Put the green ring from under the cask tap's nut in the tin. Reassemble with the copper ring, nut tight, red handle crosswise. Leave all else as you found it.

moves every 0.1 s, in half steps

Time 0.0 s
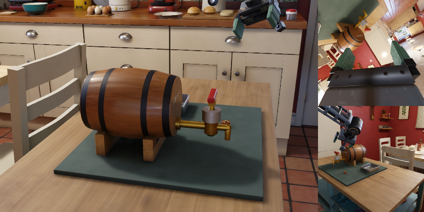C521 R565543503470554421574461445094e644478502

hold
R500504500
R500516500e500516500
R500530500e500532500
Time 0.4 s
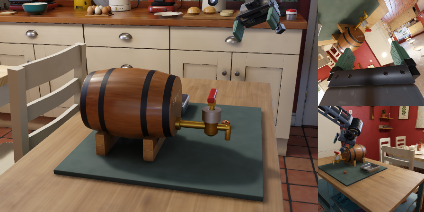C521 R565546503470554421574461445094e644479502

R500542500e500542500
R500552500e497544503
R500552500e497544503
R500544500e500542500
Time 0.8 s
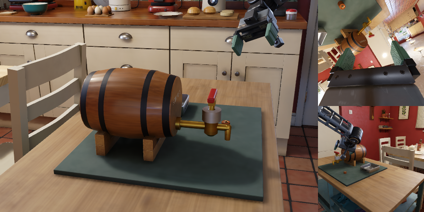C521 R565556503470554421574461445094e643489502

R500540500e500542500
R500540500e500542500
R500540500e500542500
R500540500e500542500
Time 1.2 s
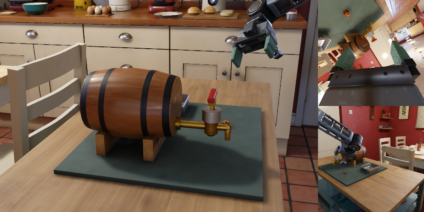C521 R565565503470553421574461445094e643498502

R500540500e500542500
R500536500e503542499
R500526500e505538498
hold
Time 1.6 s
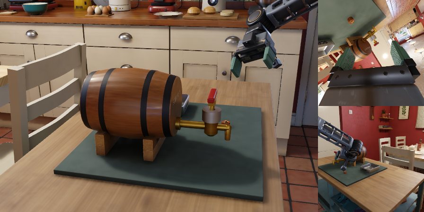C521 R565572503470554421574461445094e644506502

hold
hold
hold
hold
R501506492508492501500
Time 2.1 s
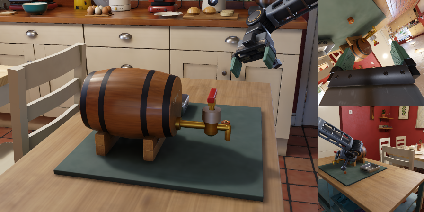C521 R565572503470554421574461445094e644507501

R501512479516482502500
R503518467527472503500
R503524461534462506500
R502524458540456508500
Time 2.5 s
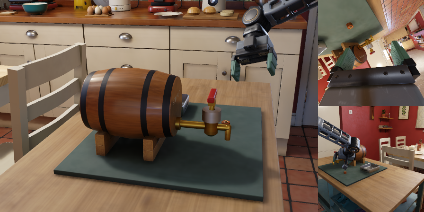C521 R565575497484567427585472455094e643507499

R499522460542454508500
R499516461542452513500
R496512465542450515500
R492508468539452516500
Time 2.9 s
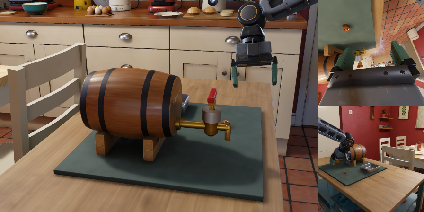C521 R565579488500586449598490483094e643507495

R489504471538452518500
R485498469538450518500
R482494468538450520500
R478490465537452521500
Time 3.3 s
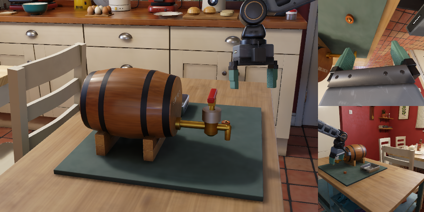C521 R562579482501597476598504520094e643506491

R477482462534452523500
R474478459534450525500
R471474456533450526500
R470468451531450526500
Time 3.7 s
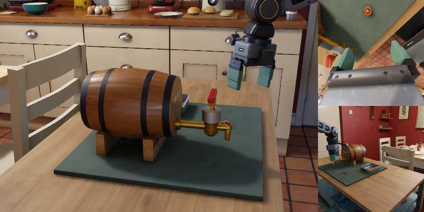C521 R556575473487599500582511557094e644506488

R472462446531450526500
R472458439531450528500
R474454434530450530500
R477452433526454528500
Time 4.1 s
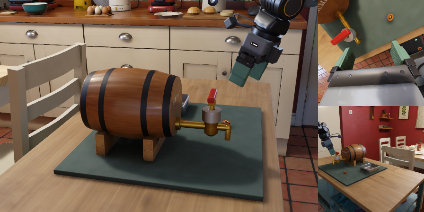C521 R550566460465593513552508585094e646506485

R481454434522458527500
R479468446520466522500
R473488461515474518500
R471508479507484511500
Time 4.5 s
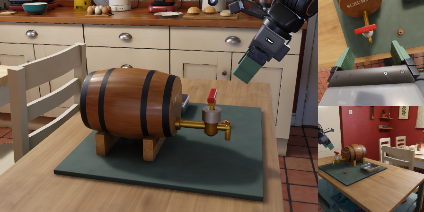C521 R545559448446583514527501596094e645506482

R472518495502492505500
R480516502
R490508503
hold
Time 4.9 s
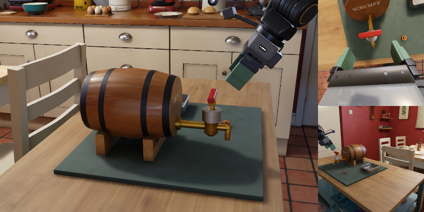C521 R541562447444582513523500597094e643507481

hold
hold
R500500500
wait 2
R489508502500500500488
R473516505
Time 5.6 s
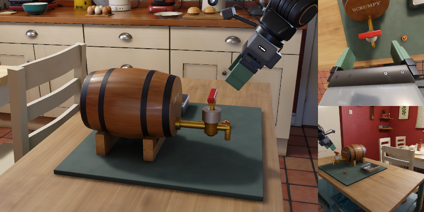C521 R540562447444582513523500597094e642507481

R458524511500498500500
R451528513
R454526509500498500500
R464526506
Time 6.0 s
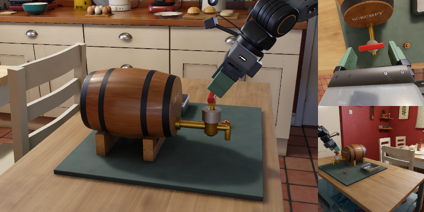C521 R531568449444582513522500597082e634510478

R476524507502498501500
R483524505
R491518501
R496512501
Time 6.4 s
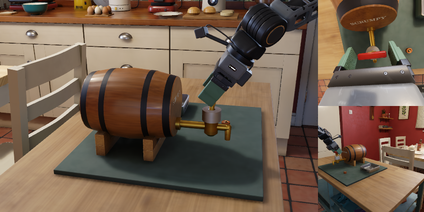C521 R527573450444582513521499598082e630512477

R499506502
R499504502
hold
R500500500500500500479
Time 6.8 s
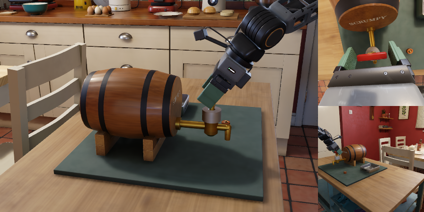C521 R526574450444582513521500598082e630512477

hold
hold
hold
hold
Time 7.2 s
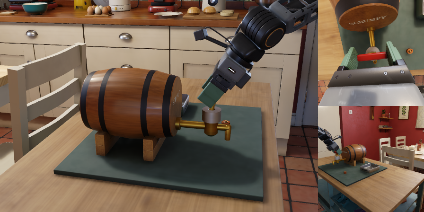C521 R527574450444582513521500598071e630512477

hold
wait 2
R500494500
R500486500
R500480500
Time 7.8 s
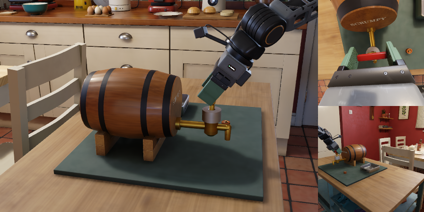C521 R526572450444582513521500598071e630512477

R500476500
R500474500
R503474499
R505476491500498500500
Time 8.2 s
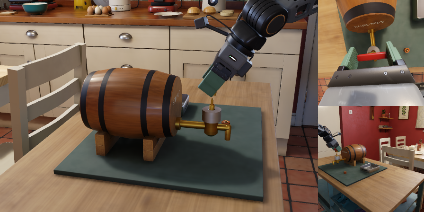C521 R527566450444582513521500598071e631511478

R510480478500494500500
R520490456500488500500
R530502434500484500500
R537516418500478500500
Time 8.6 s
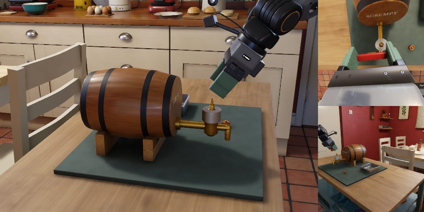C521 R532565439443582507512499599071e633511476

R539528414498474499500
R533552425498472499500
R525574441500472500500
R516592459500474500500
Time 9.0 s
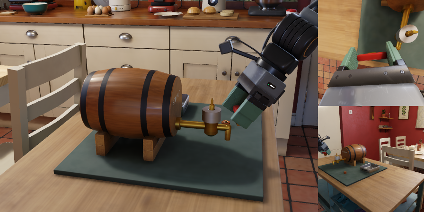C521 R538576425442582497494500600071e634511473

R514596473500476500500
R509590482500480500500
R507578487500486500500
R503562492
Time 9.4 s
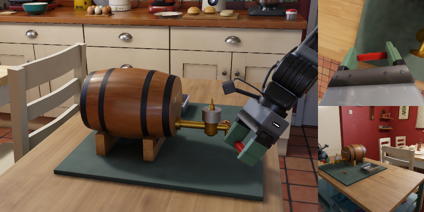C521 R540597420444582488479499598071e630514469

R501546498
R502532501
R502522501
R500518500
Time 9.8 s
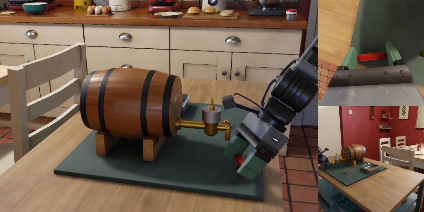C521 R541603420444582488479500598071e627516467

R498514499
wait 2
R499504502500500500510
R499504502500500500508
hold
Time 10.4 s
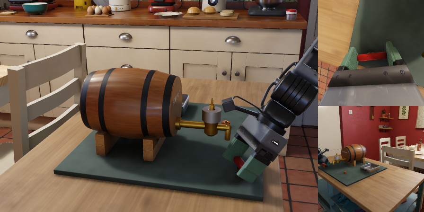C521 R540604420444582488478500598071e626516467

hold
R500500500
hold
R500496500500500500507
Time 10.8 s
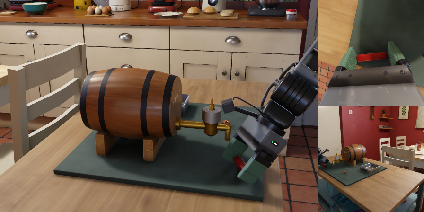C521 R540605420444582488478500598079e626516467

R500480500
R500460500498502499500
R501440503495514496500
R499430508492530493480
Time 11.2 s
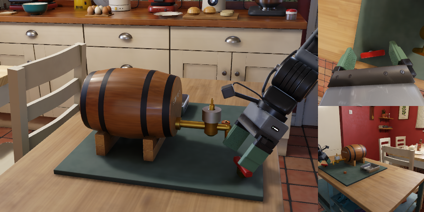C521 R540595421444583490486502599086e629514469

R499434510486546491500
R499448510485554488500
R499456510483558488500
R498460512483560488500
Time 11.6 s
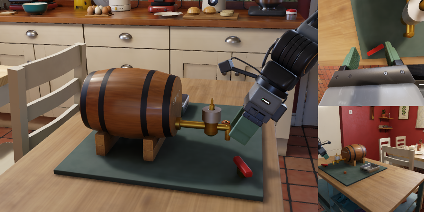C521 R540584423450586502527513595066e631514469

R497462514484560486500
R497466516484560486500
R495470520483560488500
R495472521483558488500
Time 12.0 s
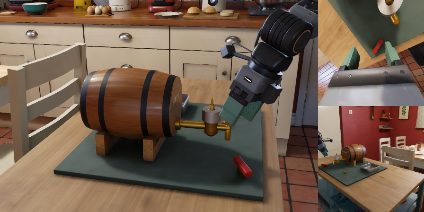C521 R539576427462592511567519572066e628515468

R494476523483558488500
R493482527483560488500
R490486528483560488500
R489490532484558486500
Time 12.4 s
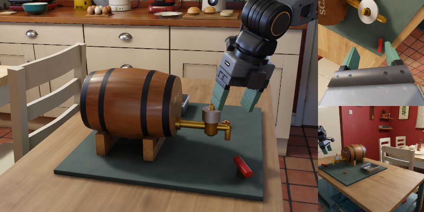C521 R537572432476596513593518533066e623518468

R487494536484558486500
R485496537483558488500
R485498537485558488500
R485500537485558488500
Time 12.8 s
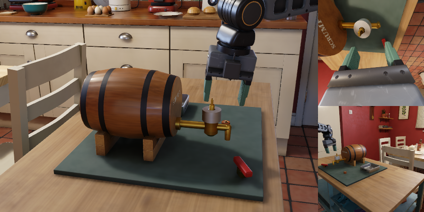C521 R534572440491599509599510488066e617521471

R486502535485556488500
R486508535485550488500
R487520531490536492500
R486530527493524495500
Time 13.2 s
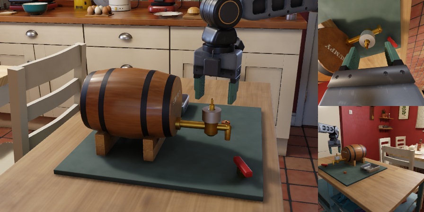C521 R531575448499600501590501456066e612523474

R491528518497512497500
R494518511
R499508504500500500500
R499504502
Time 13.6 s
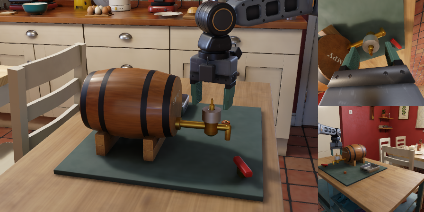C521 R530578450500600500588500452066e611524475

hold
hold
hold
R500512500500500500490
R500524500
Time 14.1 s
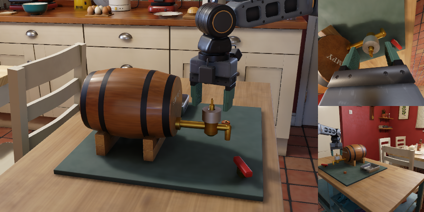C521 R530580450500600500588500453066e611524475

R500530500
R500528500
R499522502500500500472
R499512502
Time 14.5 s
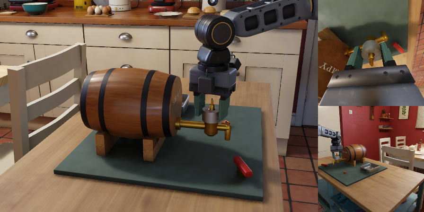C521 R530585450501600500588499453044e610525475

hold
R499504502
hold
R500504500500492500500
R500502500500456500500
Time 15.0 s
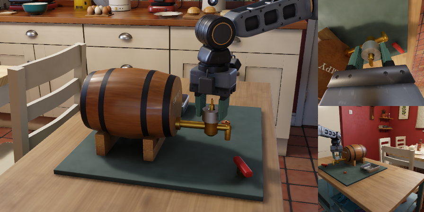C521 R530585450500600500589500454043e610525475

R500502500499418502500
R499502502499398502500
R499502502499394502500
R499502502501394503500
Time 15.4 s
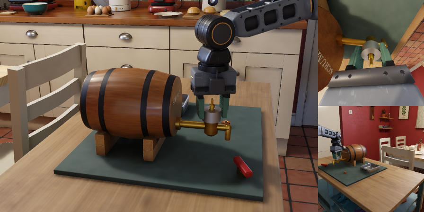C521 R530585450501600500598499520043e610525475

R499502502499394502500
R499502502499392502500
R499502502499394502500
R499502502499394504500
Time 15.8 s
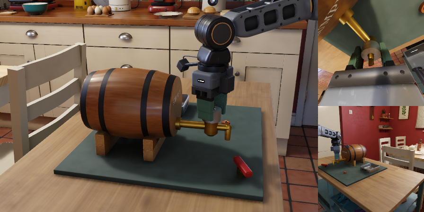C521 R530585450501600501555499583043e610525475

R499502502499394504500
R499502502499394502500
R500502500497394501500
R500502500497392501500
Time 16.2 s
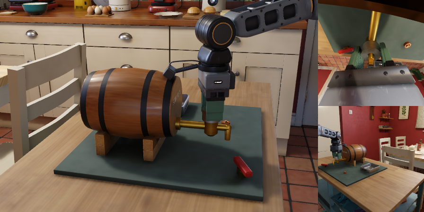C521 R530585450500600501481499598043e610525475

R500502500497394501500
R499502502497394501500
R499502502497394501500
R499502502497394501500
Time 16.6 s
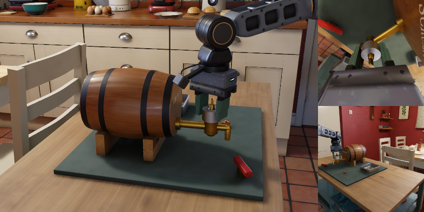C521 R530585450500600501423500564043e610525475

R499502502499394502500
R499502502500394500500
R499502502500400500510
R499502502499432502500
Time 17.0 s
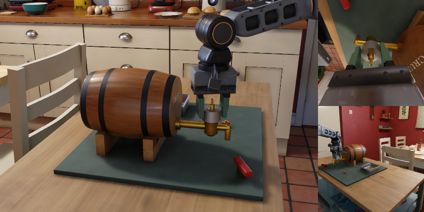C521 R530585450500600500400500492043e610525475

R499502502500476500500
R499502502500536500500
R500500500499586502500
R501498498499608502500
